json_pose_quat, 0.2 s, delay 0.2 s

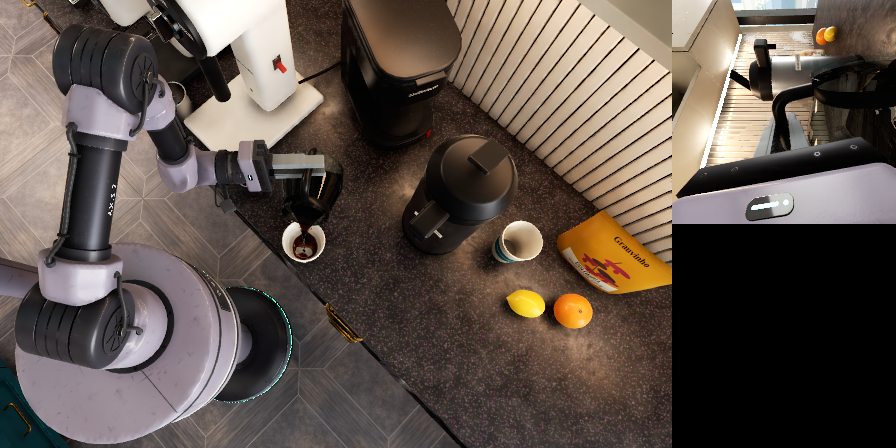R 475 -14 238, 72 -69 3, -13 -17 -98, 16. Camera 262 -277 1083, 18 18 -97, 71 -70 0
{"arm": {"position": [0.475, -0.014, 0.238], "rotation": [0.209, -0.343, 0.607, -0.685], "gripper": 0.016}}

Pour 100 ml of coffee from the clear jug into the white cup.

{"arm": {"position": [0.468, -0.018, 0.243], "rotation": [0.226, -0.322, 0.612, -0.686], "gripper": 0.000}}
